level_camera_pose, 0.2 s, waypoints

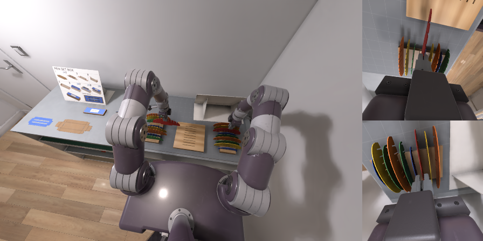R 360 759 440, 0 100 0, 15 0 99, 10. L -113 720 480, -1 100 0, -15 0 -99, 1. Base. Camera 872, 0 84 55, 100 0 0
R590690360500600500515500599010 L472680370499600500485500401001 B500500500

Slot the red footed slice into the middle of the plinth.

L484680364500600500485500401000
